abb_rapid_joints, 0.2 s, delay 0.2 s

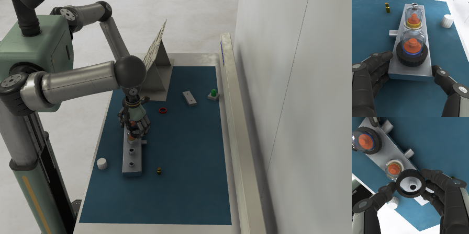R joints 104 1 -120 114 -58 2 -130, 371 24 1031, 0 0 -100, 87 -50 0, 51, tips 0 -34 145, 23 27 147, 0 35 147, -23 26 146. L joints 50 73 -109 110 -5 24 121, 329 172 935, 11 -86 -50, -99 -12 -1, 76, tips 0 48 145, 23 -40 147, 0 -46 147, -23 -46 147. Torso joints 907. Base. Camera 583 -1103 2095, -3 75 -66, 100 2 -1
T_ROB_R: MoveAbsJ [104.2,0.6,-119.6,113.8,-57.9,1.7,-130.0], vmax, fine, tool0;
T_ROB_R: g_MoveTo 51.0;
T_ROB_R: Set_thumb [0.0,-34.2,145.0];
T_ROB_R: Set_index [23.0,26.7,146.5];
T_ROB_R: Set_middle [0.0,34.5,147.1];
T_ROB_R: Set_ring [-23.0,26.5,146.2];
T_ROB_L: MoveAbsJ [49.9,72.5,-109.5,110.3,-5.2,23.7,120.7], vmax, fine, tool0;
T_ROB_L: g_MoveTo 76.4;
T_ROB_L: Set_thumb [0.0,48.1,145.2];
T_ROB_L: Set_index [23.0,-39.8,146.6];
T_ROB_L: Set_middle [0.0,-46.0,146.6];
T_ROB_L: Set_ring [-23.0,-46.0,146.8];
Set_torso [906.5];
Set_base [0.0,0.0,0.0];

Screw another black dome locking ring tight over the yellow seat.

T_ROB_R: MoveAbsJ [103.7,-3.7,-120.1,114.8,-56.4,0.5,-140.2], vmax, fine, tool0;
T_ROB_R: g_MoveTo 36.0;
T_ROB_R: Set_thumb [0.0,-23.8,143.2];
T_ROB_R: Set_index [23.0,22.3,145.7];
T_ROB_R: Set_middle [0.0,24.5,145.8];
T_ROB_R: Set_ring [-23.0,22.6,145.3];
T_ROB_L: MoveAbsJ [49.9,72.6,-109.5,110.5,-5.3,23.7,120.8], vmax, fine, tool0;
T_ROB_L: g_MoveTo 61.2;
T_ROB_L: Set_thumb [0.0,44.1,145.2];
T_ROB_L: Set_index [23.0,-38.8,146.6];
T_ROB_L: Set_middle [0.0,-39.0,146.6];
T_ROB_L: Set_ring [-23.0,-39.1,146.8];
